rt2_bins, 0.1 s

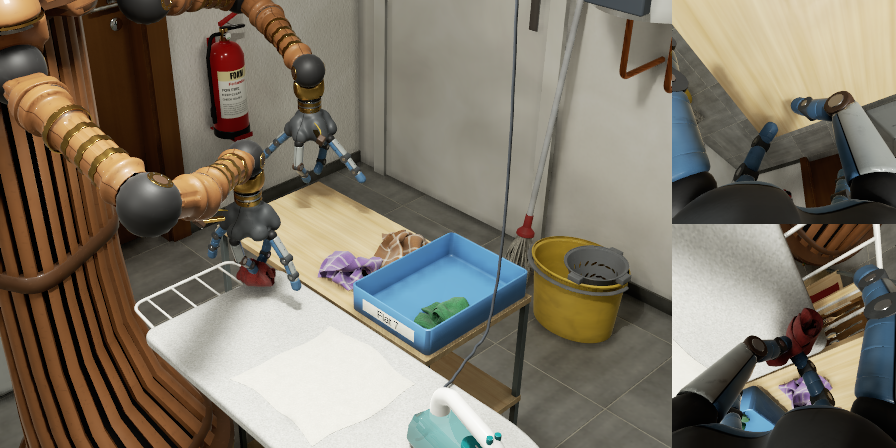R 447 -15 955, -2 4 -100, 19 98 3, 2, tips 0 2 175, 116 0 177, -1 24 175, -115 0 177. L 417 412 979, 0 0 -100, -15 -99 0, 34, tips 0 27 179, 146 0 157, 0 -27 179, -146 0 158. Base. Camera 1269 -1575 2124, -32 80 -52, 93 36 -2

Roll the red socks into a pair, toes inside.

0 129 129 133 127 128 130 254 128 128 128 128 128 128 128 128 128 128 128 128 128 128 128 128 128 128 210 128 128 128 128 128 128 128 128 128 128 128 128 128 128 128
